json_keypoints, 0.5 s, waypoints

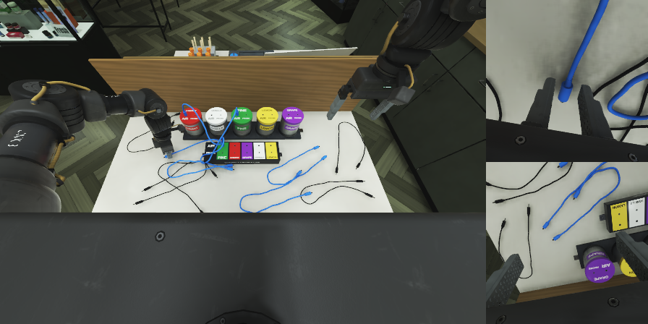R 432 -302 371, 0 0 -100, 0 100 0, 110. L 511 362 25, -10 19 -98, -89 -46 0, 28. Base. Head 0 63. Camera 114 -1 707, 46 0 -89, 0 -100 0
{"right": {"points": [432.3, -301.6, 490.9, 432.2, -366.5, 370.9, 432.3, -236.5, 371.0]}, "left": {"points": [522.4, 338.8, 142.1, 489.3, 350.4, 24.8, 532.2, 372.8, 24.9]}, "base": [0.0, 0.0, 0.000], "head": [0.000, 1.097]}

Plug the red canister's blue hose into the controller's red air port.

{"right": {"points": [431.8, -301.1, 491.3, 431.7, -366.1, 371.3, 431.8, -236.1, 371.3]}, "left": {"points": [521.4, 339.6, 134.1, 488.6, 351.2, 16.8, 531.5, 373.5, 17.0]}}
